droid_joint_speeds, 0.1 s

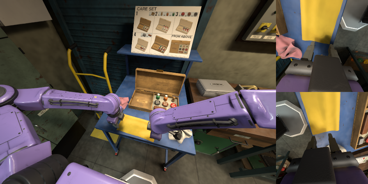R joints 141 5 50 124 -54 -50 19, 365 -11 886, 20 0 -98, 98 -2 20, 43. L joints 130 64 45 138 -66 -83 1, 372 216 880, 11 0 -99, -99 2 -11, 49. Torso joints 691. Base. Camera 129 23 1411, 69 20 -69, 27 -96 0

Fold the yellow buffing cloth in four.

[-0.07, 0.74, -0.04, 0.10, 0.13, -0.01, -0.58, 0.54, -0.14, -0.28, 0.15, -0.23, 0.21, 0.06, -0.04, 0.43, 0.000, 0.000, 0.000, 0.00]
